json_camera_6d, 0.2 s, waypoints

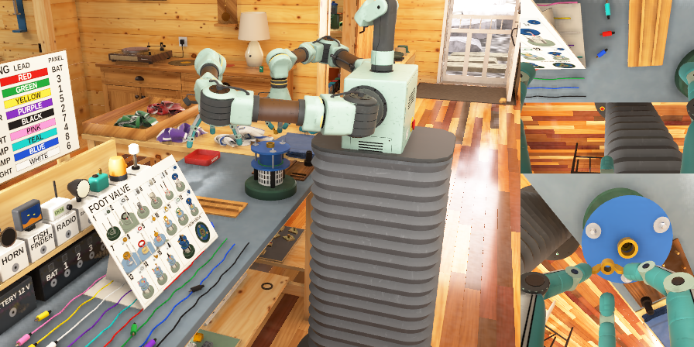R 69 -170 1984, 1 93 37, -6 -37 93, 37, tips 0 -28 146, 24 14 146, -20 11 145. L -146 -108 1709, 1 93 36, -13 -35 93, 142, tips 0 88 144, 76 -44 143, -76 -44 143. Base. Camera 1601, -1 -93 -36
{"right": {"position": [0.069, -0.170, 1.984], "rotation": [-0.998, 0.035, -0.049, -0.058, -0.365, 0.929], "gripper": 0.037, "thumb": [0.000, -0.028, 0.146], "index": [0.024, 0.014, 0.146], "middle": [-0.020, 0.011, 0.145]}, "left": {"position": [-0.146, -0.108, 1.709], "rotation": [-0.992, 0.059, -0.114, -0.128, -0.354, 0.927], "gripper": 0.142, "thumb": [0.000, 0.088, 0.144], "index": [0.076, -0.044, 0.143], "middle": [-0.076, -0.044, 0.143]}, "base": [0.000, 0.000, 0.000]}

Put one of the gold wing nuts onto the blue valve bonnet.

{"right": {"position": [0.054, -0.141, 1.965], "rotation": [-0.935, 0.141, -0.324, -0.353, -0.338, 0.872], "gripper": 0.022, "thumb": [0.000, -0.025, 0.145], "index": [0.022, 0.011, 0.144], "middle": [-0.020, 0.011, 0.145]}, "left": {"position": [-0.146, -0.108, 1.709], "rotation": [-0.992, 0.062, -0.114, -0.128, -0.353, 0.927], "gripper": 0.142, "thumb": [0.000, 0.089, 0.143], "index": [0.076, -0.043, 0.144], "middle": [-0.076, -0.044, 0.143]}, "base": [0.000, 0.000, 0.001]}
